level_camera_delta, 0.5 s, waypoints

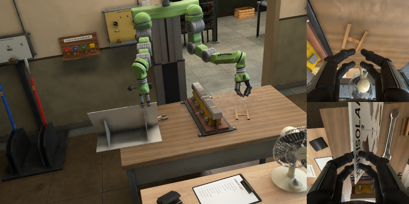R -148 843 1501, 0 100 0, -13 0 99, 1, tips 18 -8 146, 18 9 146, -18 8 147, -18 -8 147. L 504 958 1708, 6 94 -34, 98 0 17, 11, tips 18 14 147, 18 -14 147, -18 -14 146, -18 14 147. Base. Camera 1099, -6 48 87, 99 12 0

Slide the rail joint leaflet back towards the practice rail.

R519500503499500500499t500509496i500486494m500484492r500516492 L500500500500500500499t500500500i500500500m500500500r500500500 B500500500
